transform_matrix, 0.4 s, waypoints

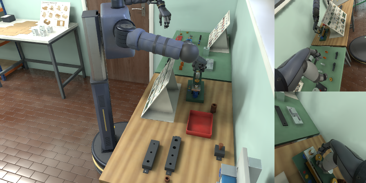R 539 -93 933, 0 0 -100, 100 9 0, 19, tips 10 29 123, 24 62 125, 7 64 125, -10 43 56, -22 42 51. L 417 399 1093, 0 0 -100, -33 94 0, 57, tips 15 -11 124, 24 -82 125, 6 -83 126, -10 -40 66, -21 -40 59. Base. Camera -6 -1329 1672, 9 82 -56, 99 -13 -4
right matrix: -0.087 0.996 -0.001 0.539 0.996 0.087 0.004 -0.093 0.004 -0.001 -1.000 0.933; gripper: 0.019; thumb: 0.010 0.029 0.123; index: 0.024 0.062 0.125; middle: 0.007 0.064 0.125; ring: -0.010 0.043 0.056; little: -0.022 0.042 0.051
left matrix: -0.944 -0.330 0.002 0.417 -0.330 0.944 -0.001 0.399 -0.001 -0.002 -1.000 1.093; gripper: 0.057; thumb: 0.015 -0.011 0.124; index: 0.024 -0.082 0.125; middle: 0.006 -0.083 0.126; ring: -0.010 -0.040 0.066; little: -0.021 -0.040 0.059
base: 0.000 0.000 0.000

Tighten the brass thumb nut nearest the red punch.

right matrix: 0.089 0.996 -0.003 0.540 0.996 -0.089 -0.002 -0.094 -0.002 -0.003 -1.000 0.934; gripper: 0.003; thumb: 0.024 0.056 0.114; index: 0.021 0.051 0.121; middle: 0.005 0.052 0.120; ring: -0.011 0.043 0.056; little: -0.021 0.042 0.050
left matrix: -0.944 -0.330 0.002 0.417 -0.330 0.944 -0.001 0.399 -0.001 -0.002 -1.000 1.094; gripper: 0.056; ring: -0.010 -0.040 0.065
